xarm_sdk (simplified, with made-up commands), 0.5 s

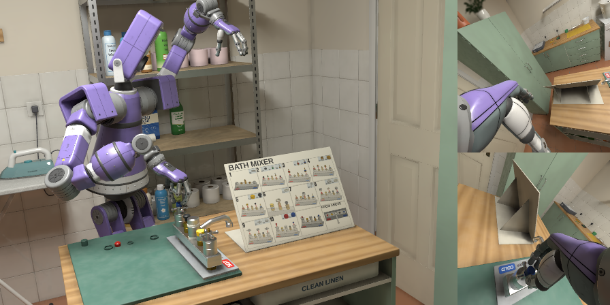R 416 -204 161, 0 0 -100, 98 22 0, 20, tips 14 30 125, 24 64 125, 7 66 125, -10 43 56. L 348 279 616, 0 0 -100, -100 0 0, 96, tips 15 12 123, 21 -106 124, 4 -106 125, -13 -107 122. Base. Camera 1436 -1414 704, -54 81 -24, 84 54 -7
right.set_servo_cartesian([416.1, -203.7, 160.7, 179.9, 0.0, 102.6])
right.set_gripper_position(179)
right.move_thumb(14.5, 29.7, 124.5)
right.move_index(24.1, 64.4, 125.3)
right.move_middle(6.7, 65.5, 125.2)
right.move_ring(-10.1, 42.9, 55.9)
left.set_servo_cartesian([348.4, 279.1, 616.1, 180.0, 0.0, -90.0])
left.set_gripper_position(850)
left.move_thumb(15.0, 12.0, 123.1)
left.move_index(21.1, -105.7, 124.2)
left.move_middle(4.0, -106.2, 125.3)
left.move_ring(-12.6, -106.9, 121.5)
base.move(0.0, 0.0, 0.0)

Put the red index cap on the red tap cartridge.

right.set_servo_cartesian([390.5, -221.4, 178.0, 180.2, 0.3, 117.9])
right.set_gripper_position(258)
right.move_thumb(14.6, 24.6, 124.5)
right.move_index(24.0, 69.1, 125.2)
right.move_middle(6.7, 69.5, 125.2)
right.move_ring(-10.0, 40.4, 65.7)
left.set_servo_cartesian([348.4, 279.2, 616.1, 180.0, 0.0, -90.0])
base.move(0.1, 0.2, 0.0)
